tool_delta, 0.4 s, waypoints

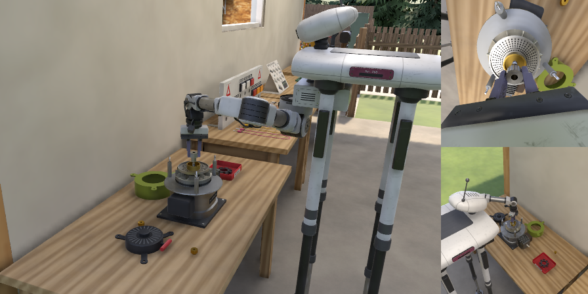R -91 590 1573, 0 100 0, -99 0 -14, 31. Base. Camera 850, 1 33 94, 100 -3 0

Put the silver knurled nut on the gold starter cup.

R501500506500500499487 B500500500
